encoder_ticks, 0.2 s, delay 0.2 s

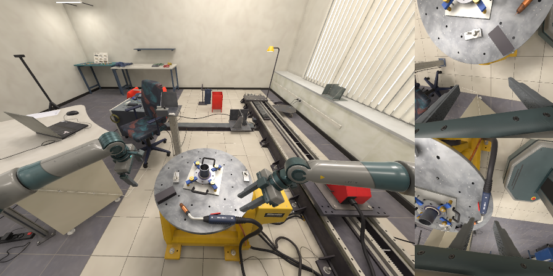R joints 84 60 -107 126 -88 41 -29, 463 -149 183, 1 60 -80, -100 3 1, 50. L joints 62 58 -67 110 62 -84 -35, 628 366 185, 30 4 -95, -95 -11 -30, 128. Torso joints 709. Base. Head 0 35. Camera 143 0 750, 81 0 -58, 0 -100 0
3009,2725,833,3484,1049,2512,1719,50,2757,2705,1290,3295,2751,1088,1651,128,709,0,0,2048,2048,2451

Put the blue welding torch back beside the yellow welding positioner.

done
